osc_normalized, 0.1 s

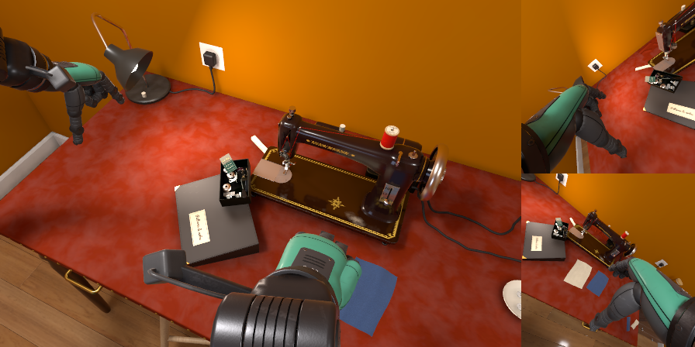R 426 -417 354, 0 0 -100, 100 0 0, 96, tips 15 -12 123, 21 106 124, 4 101 125, -13 104 122, -28 104 103. L 595 36 325, 0 0 -100, -100 0 0, 72, tips 15 12 123, 15 -106 124, 6 -44 75, -10 -40 66, -21 -39 60. Camera 266 -450 779, 57 27 -78, 42 -91 -1

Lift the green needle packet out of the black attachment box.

[0.000, 0.000, 0.000, 0.000, 0.000, 0.000, -0.54, 0.000, 0.000, 0.000, -0.009, 0.000, 0.000, 0.013, -0.103, -0.143, 0.013, -0.148, -0.166, 0.025, -0.191, -0.067, 0.000, 0.000, 0.000, 0.000, 0.000, 0.000, -0.49, 0.000, 0.000, 0.000, 0.000, 0.000, 0.000, 0.000, 0.000, 0.000, 0.000, 0.000, 0.000, 0.000, 0.000, 0.000]
